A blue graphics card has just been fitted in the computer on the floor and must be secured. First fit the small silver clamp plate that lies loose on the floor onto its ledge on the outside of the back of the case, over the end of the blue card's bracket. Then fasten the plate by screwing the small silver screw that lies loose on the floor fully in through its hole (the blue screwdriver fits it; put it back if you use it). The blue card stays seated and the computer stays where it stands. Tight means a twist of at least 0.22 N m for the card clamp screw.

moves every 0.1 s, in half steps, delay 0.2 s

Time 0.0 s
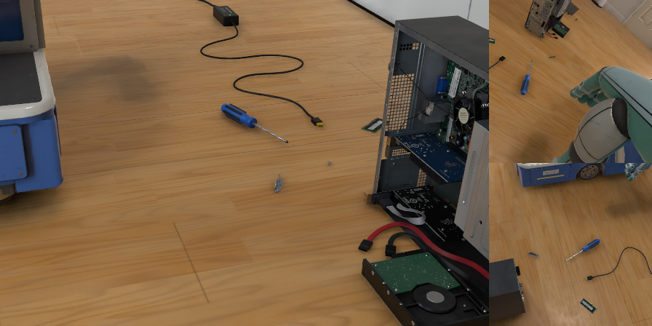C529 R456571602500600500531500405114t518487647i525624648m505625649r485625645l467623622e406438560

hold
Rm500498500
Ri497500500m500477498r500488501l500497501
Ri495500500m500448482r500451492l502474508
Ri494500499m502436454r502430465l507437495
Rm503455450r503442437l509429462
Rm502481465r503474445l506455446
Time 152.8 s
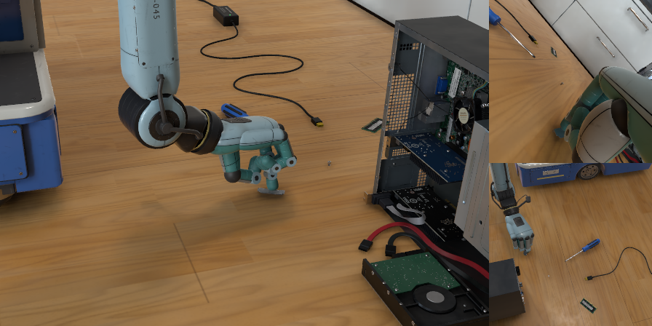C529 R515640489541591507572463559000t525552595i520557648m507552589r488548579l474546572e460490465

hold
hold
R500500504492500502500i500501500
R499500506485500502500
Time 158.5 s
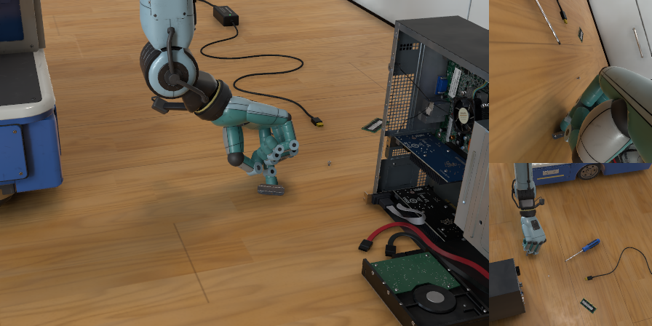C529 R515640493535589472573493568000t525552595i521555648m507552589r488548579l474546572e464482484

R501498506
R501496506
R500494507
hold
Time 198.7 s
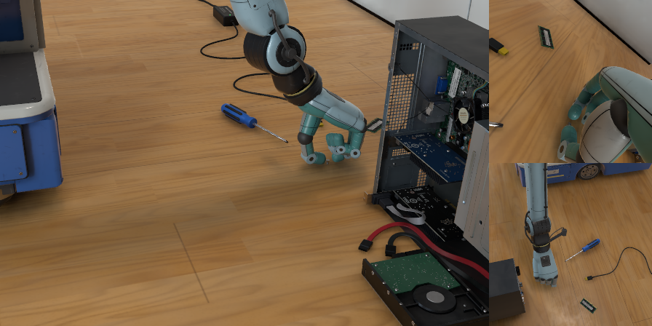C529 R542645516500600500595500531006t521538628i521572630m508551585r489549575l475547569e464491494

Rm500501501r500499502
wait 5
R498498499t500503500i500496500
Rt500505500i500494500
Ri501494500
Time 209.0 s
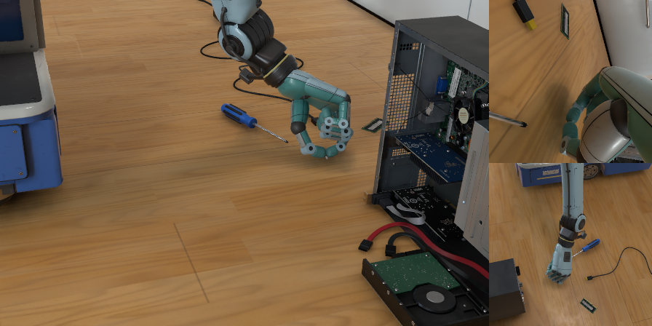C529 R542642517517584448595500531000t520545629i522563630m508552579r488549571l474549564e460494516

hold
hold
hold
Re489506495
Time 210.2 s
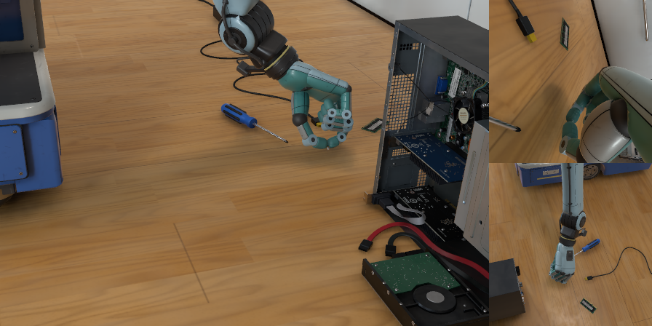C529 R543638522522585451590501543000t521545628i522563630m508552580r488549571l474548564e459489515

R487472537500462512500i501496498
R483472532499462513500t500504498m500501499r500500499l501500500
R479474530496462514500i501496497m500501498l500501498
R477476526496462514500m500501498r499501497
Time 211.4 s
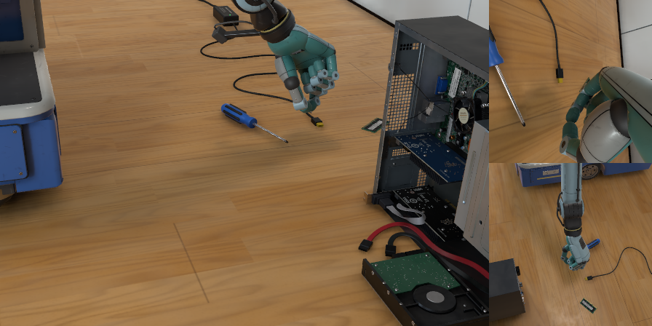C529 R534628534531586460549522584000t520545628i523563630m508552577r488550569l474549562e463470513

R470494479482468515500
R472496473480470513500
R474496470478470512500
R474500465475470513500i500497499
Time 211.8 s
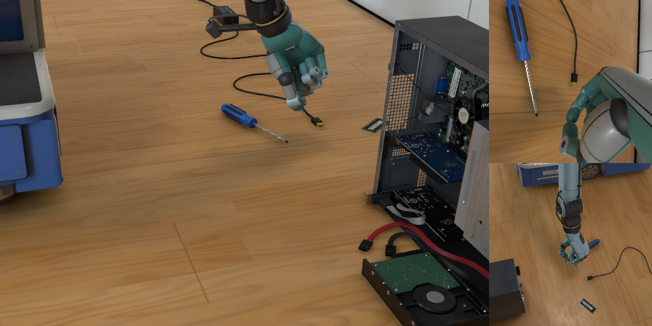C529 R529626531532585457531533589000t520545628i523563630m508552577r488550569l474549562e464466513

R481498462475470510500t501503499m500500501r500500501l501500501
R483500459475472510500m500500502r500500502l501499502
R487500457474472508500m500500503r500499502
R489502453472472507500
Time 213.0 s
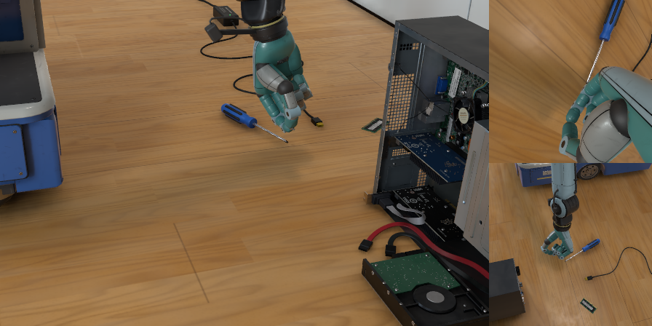C529 R526626509547566441489570570000t521545628i522563630m508552580r488549571l475548564e450475505

R530502455470474491500m500500497l500501498e490534494
R535502458471474489500e490534494
R539502460470474488500i500495497r500501499e490538494
R541502464471474487500e490540494
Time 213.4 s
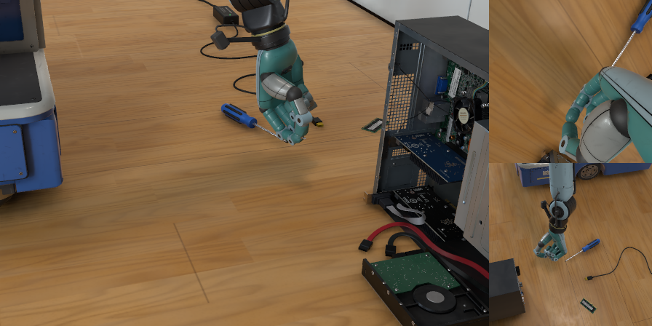C529 R531626502557555439483581557000t521546629i523564631m508552578r488550569l474549563e449479504

R545498469472474485500e489542495
R545498473473474483500e488542493
R549498478476474483500e487544494
R550498484477474481500e488546493
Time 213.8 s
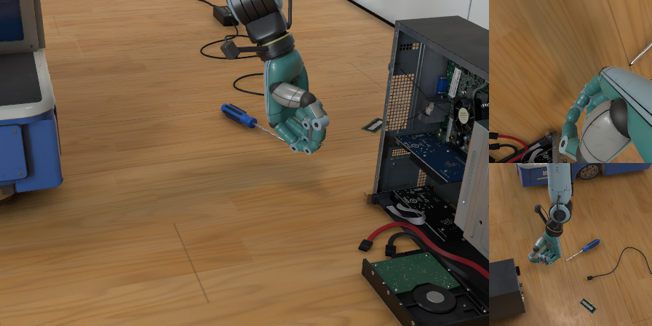C529 R538626496569541440482589541000t521546629i522564631m508552577r488551569l474549562e448485503

R551498487477474481500e486548492
R549498493478472479500e486548492
R550496498479472480500e486548492
R547496503482472480500e486546492
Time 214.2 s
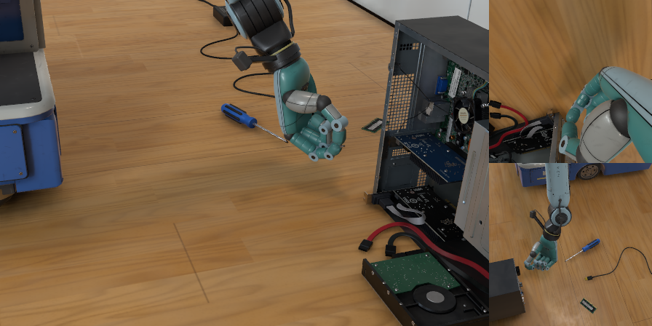C529 R546625493580527446486595527000t521546629i522563631m508552577r488551569l474549562e447492502

R543496506484476481500e486544492
R534496507488480485500e488536493
R520498505492486490500e491524495
hold
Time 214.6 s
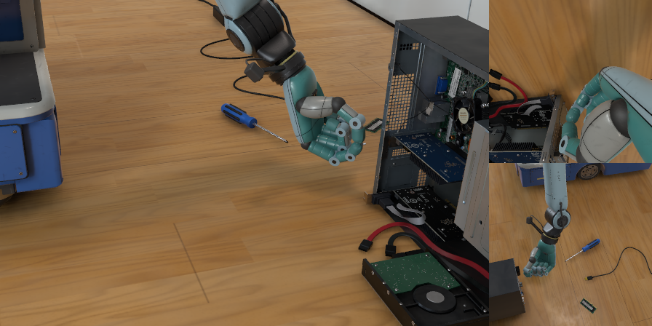C529 R554623494588513455493598516000t521546629i522563631m508552577r488551569l474549562e445498501

Rt500503498i501496498
Ri501497498m500500501r500499501l501499501
Rm500500502r500499502l501499502
Rm500500503r500499502
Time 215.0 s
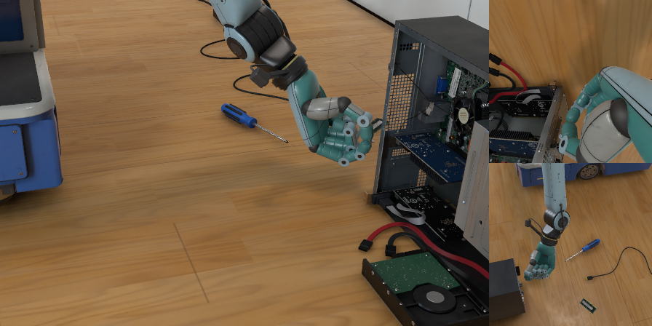C529 R555623495591510459495599513000t521546629i522563631m508552577r488551569l474549562e444499500

R501500498
R506500494
R510500487e512498496
R512500484e518496494
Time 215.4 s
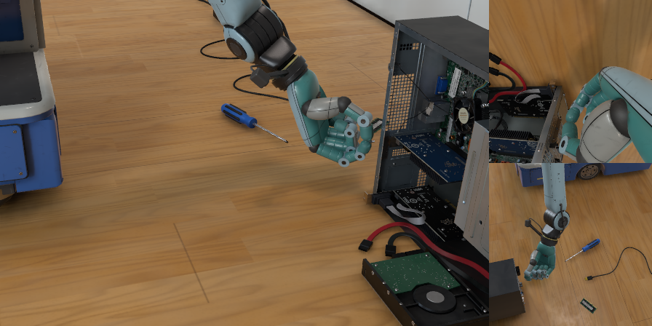C529 R555623495591510459495599513000t521545628i523564630m508552580r488550571l475548564e445500500

R513500482e522494495
R512500484e520494494
R509500485e519494495
R510500487e519492495
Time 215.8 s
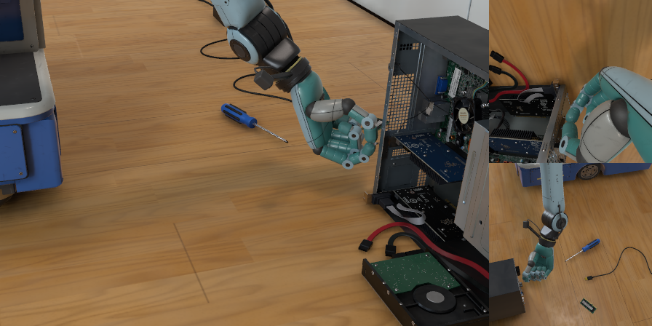C529 R557623492591510459496599513000t521545628i523564630m508552580r488550571l475548564e447499499

R508500491e517494499
Re513496498
hold
hold
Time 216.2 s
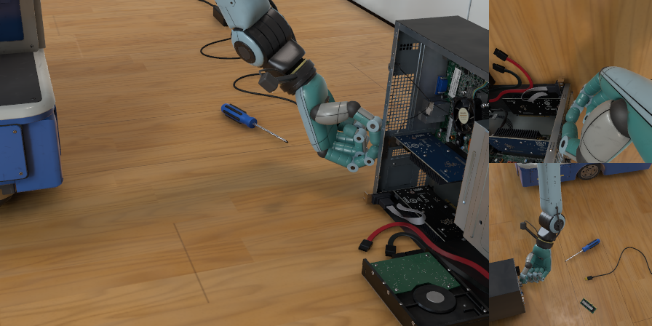C529 R559623491591510459496599513000t521545628i523564630m508552580r488550571l475548564e450498499

hold
R501498498
Re509494501
hold
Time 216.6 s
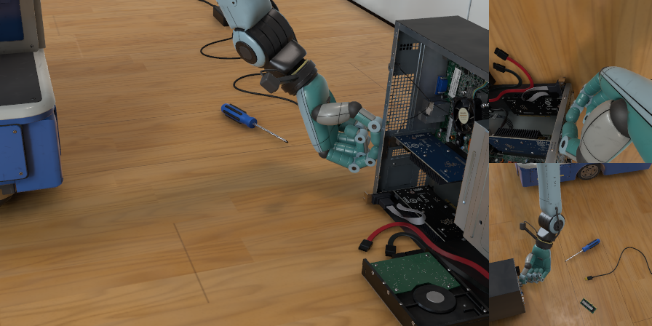C529 R559623490591510459495599513000t521545628i523564630m508552580r488550571l475548564e450498499

hold
hold
hold
R503500499
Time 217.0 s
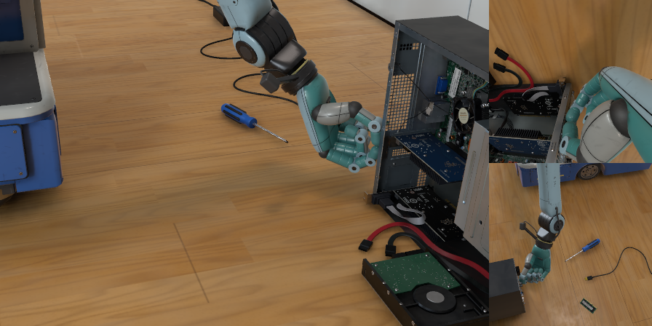C529 R559623490591510459495599513000t520546628i523564630m508552580r488550571l475548564e451497499

Re511496502
hold
hold
Ri500496498
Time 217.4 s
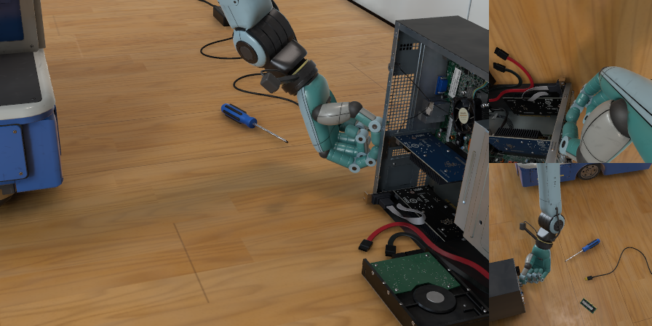C529 R559623490591510459495599513000t520546628i523564630m508552580r488550571l475548564e452497499

Rt501504498
Ri501495498m500500499r500500499l500500499
Rm500500498r500501498l500501499
Rm500501497
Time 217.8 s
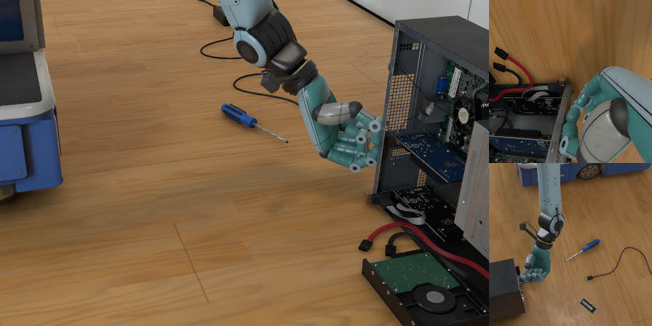C529 R559623490591510459495599513000t520546628i522564630m508552580r488550571l475548564e452496499

Rl500501499
R503498499r500500499e509496501
Re511494502
hold
hold
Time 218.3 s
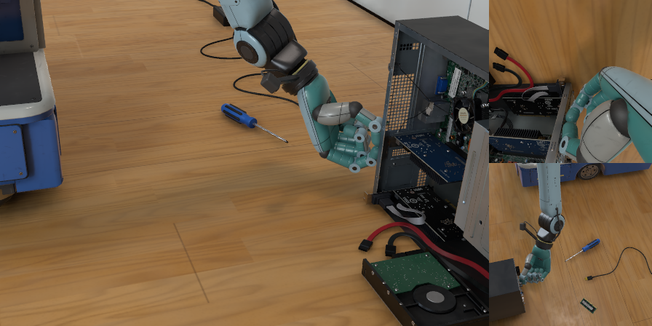C529 R559623490591510459495599513000t521546628i523563631m508553577r488550569l474549563e453496499

hold
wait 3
R504498500
hold
hold
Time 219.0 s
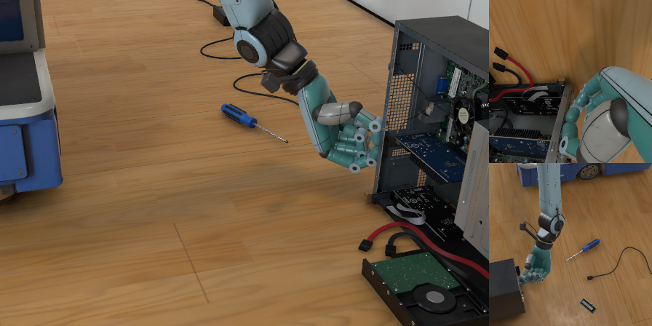C529 R559623490591510459495599513000t521546628i523563631m508553577r488550569l474549562e454495499

hold
R501498498
R498498496
hold
hold
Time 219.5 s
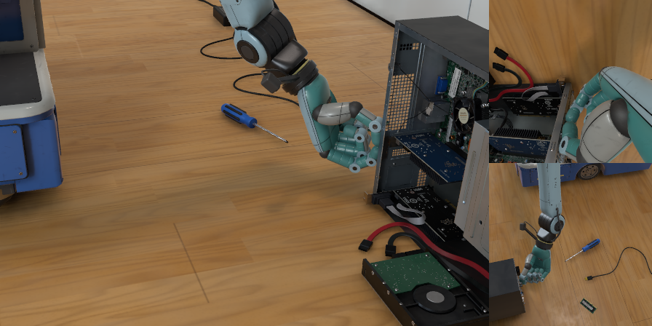C529 R559623490591510459495599513000t521545628i523563631m508553577r488550569l474549562e454495499

R499498497
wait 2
R501498498
hold
R503498499
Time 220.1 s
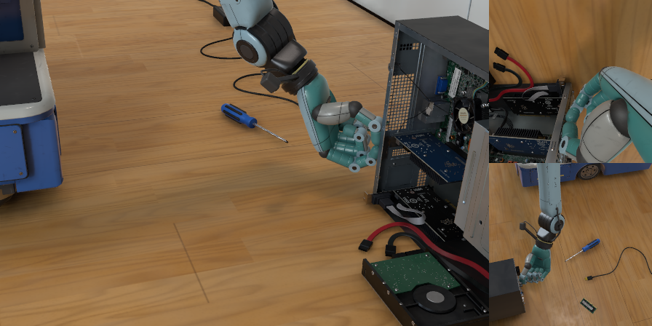C529 R559623490591510459495599513000t521546628i523563631m508553577r488550569l474549562e453495499

hold
hold
hold
R504498498
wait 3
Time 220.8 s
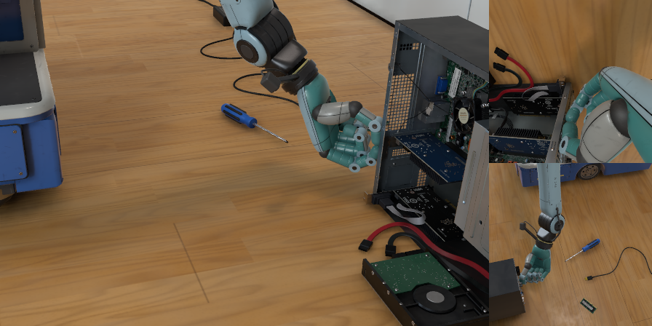C529 R559623490591510459495599513000t521546628i523563631m508553577r488550569l474549562e454495499

R503498499
hold
hold
R502498501
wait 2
Rt501503499i500496497
Rm500499502r500500501l501499501
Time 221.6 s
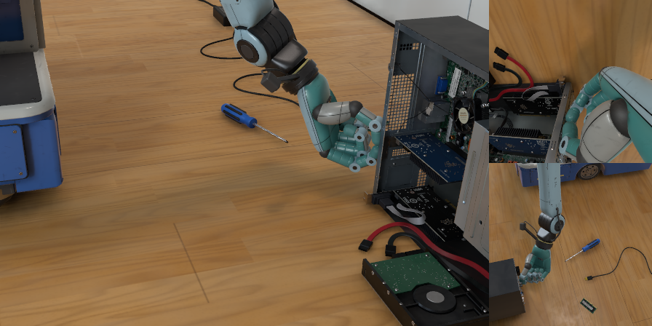C529 R559623490591510459495599513000t521546628i523563631m508553577r488550569l474549562e454495499

R503500502t501502499m500499503r500499502l501499502
Ri501497498
Rm500500502r500499502
hold
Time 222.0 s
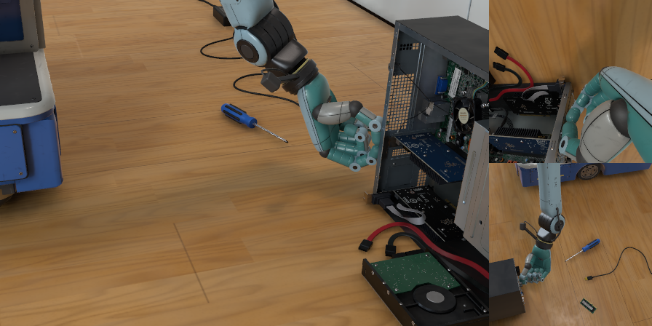C529 R559623491591510459495599513000t521545628i522563630m508552579r488550570l475548564e454495500

hold
hold
R503498499
hold
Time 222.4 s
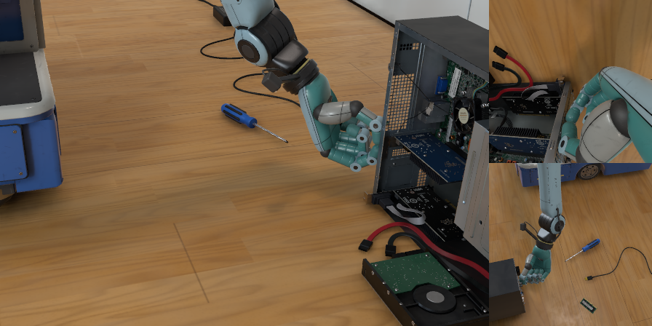C529 R560623491591510459495599513000t522545628i523563630m508552580r488549572l475548564e454495500

hold
hold
R500500500
hold
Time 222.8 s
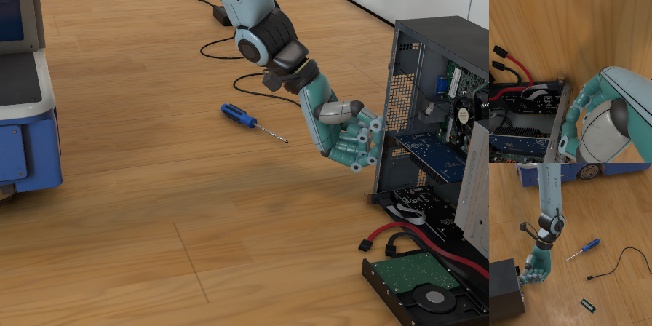C529 R560623491591510459495599513000t522545628i523563630m508552580r488549572l475548564e454495500

hold
hold
R498500499
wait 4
R498500499
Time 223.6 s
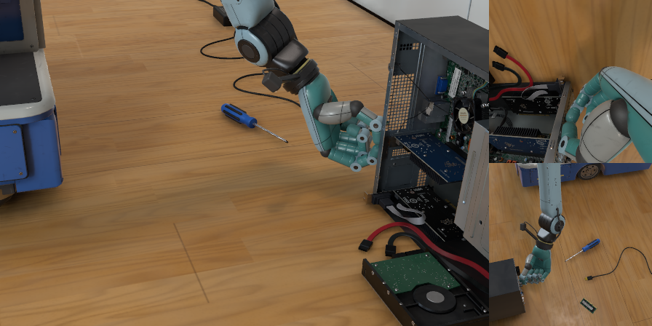C529 R560623491591510459495599513000t522545628i523563630m508552580r488549572l475548564e454495500

hold
hold
hold
R498498499
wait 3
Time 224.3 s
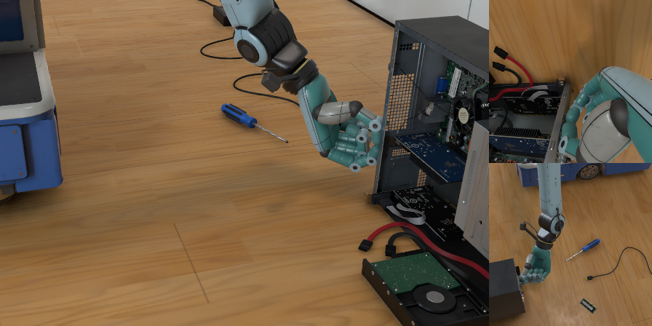C529 R559623491591510459495599513000t521545628i523563630m508552580r488549572l475548564e454495500

R500500500
hold
R502500501
hold
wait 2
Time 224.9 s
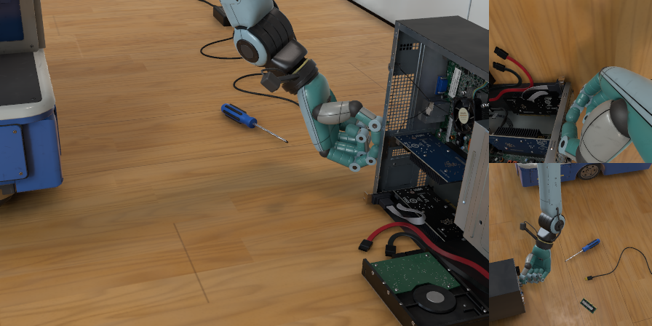C529 R559623491591510459495599513000t522545628i523563630m508552580r488549572l475548564e454495500

R502500501
hold
R503500502
R502500501
Rt499503499l500500501
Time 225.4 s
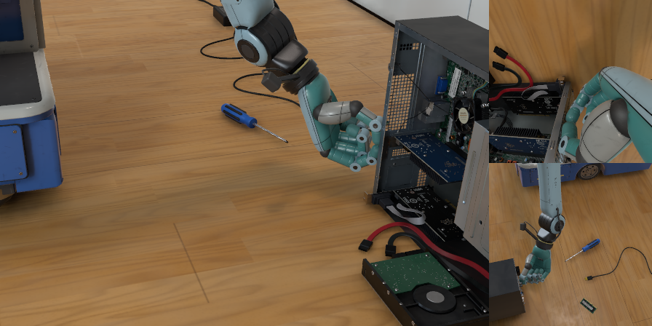C529 R560623491591510459495599513000t522545628i523563630m508552580r488549572l475548564e454495500

hold
hold
hold
hold
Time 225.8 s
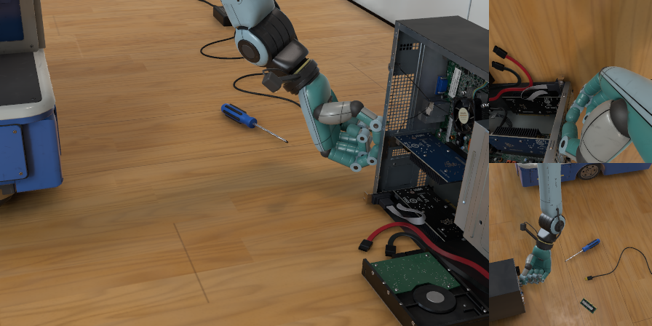C529 R560623491591510459495599513000t521545628i523563630m508552580r488549572l474548565e454496500

R502500501
hold
hold
hold
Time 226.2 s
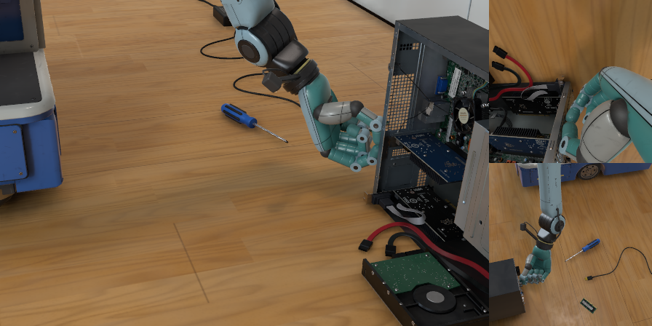C529 R560623491591510459495599513000t521545628i523563630m508552580r488549572l474548565e454496500

Rt501503499i500498500
hold
Ri500498499
R498498499i500498499
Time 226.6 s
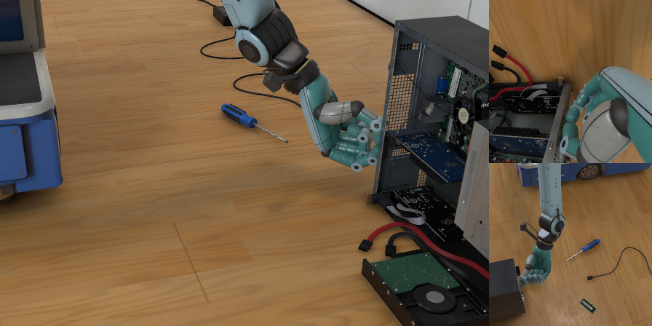C529 R560623491591510459495599513000t521546628i523562630m508552580r488549572l474548565e454496500

R497498498
hold
R498500499
hold
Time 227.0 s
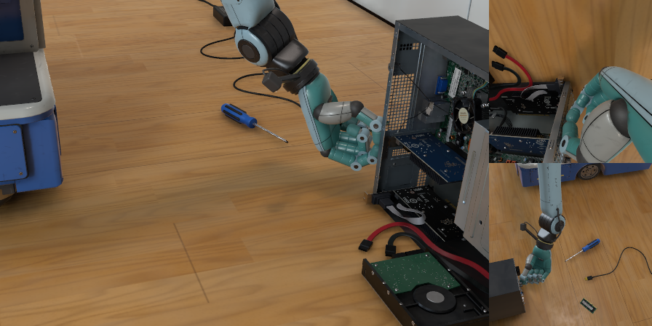C529 R560623491591510459495599513000t521546628i522562630m508552580r488549572l474548565e454495500

hold
hold
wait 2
R501500498
hold
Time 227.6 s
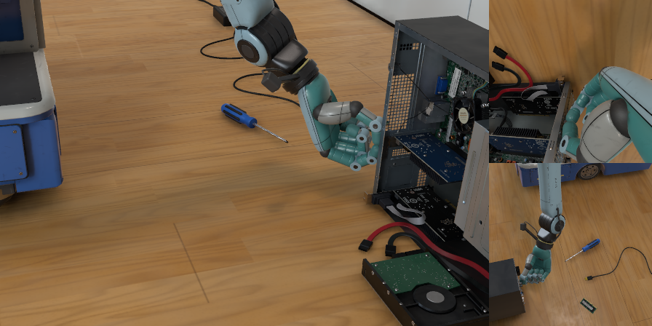C529 R560623491591510459495599513000t521546628i522562630m508552580r488549572l474548565e454495500

hold
hold
R497498505
R493498512t501503498
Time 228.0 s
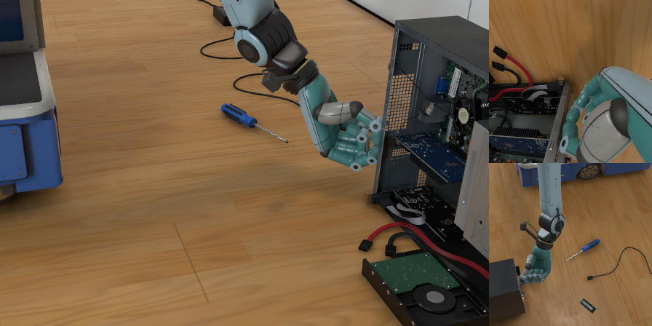C529 R560623491591510459495599513000t521547628i522562630m508552580r488549572l474548565e454496500

R488498519t501504498i501497499m500500499r500501499l501500499
R485500521t500503498
R481500519
R480500518t500502499m500500501
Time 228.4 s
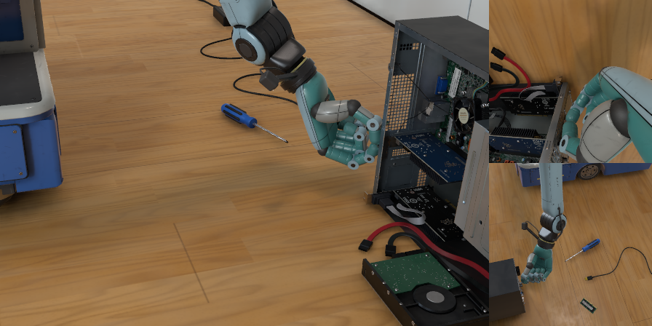C529 R558623493591510459495599513000t521547628i523562630m508552580r489550571l475548565e453495501

R480500518i500498499r499500501l500500501
R481500519
R484500514t500503499r499500500
Ri500497498m500500499r500500499l500500499
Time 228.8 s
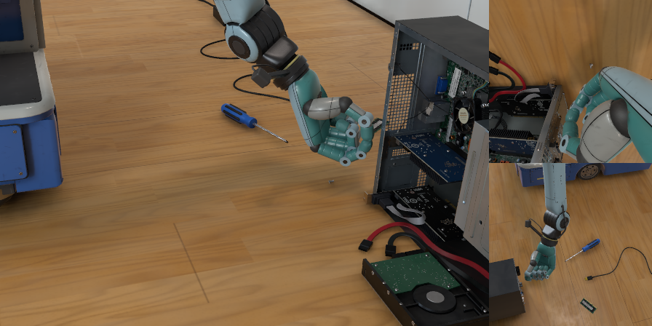C529 R555623496591510459495599513000t521547628i523561630m508552581r488550572l474548565e452494503

Rm500500498r500500498
Rt500502499i500498499l501500498
Rl501500499
Rm500500501r500500501l501500500
